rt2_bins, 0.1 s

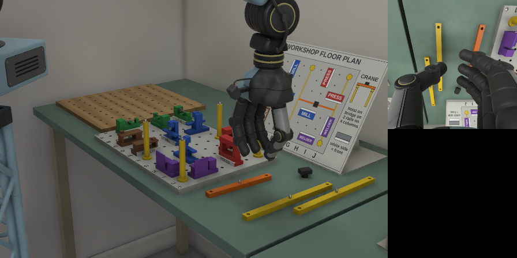R 207 -595 120, 1 2 -100, 63 78 2, 21, tips 0 -23 176, 30 21 178, 0 21 178, -30 21 178. Camera -813 -743 539, 90 26 -35, 28 -96 0

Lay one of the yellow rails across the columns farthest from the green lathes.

0 122 124 118 128 128 128 215 128 128 128 128 128 128 128 128 128 128 128 128
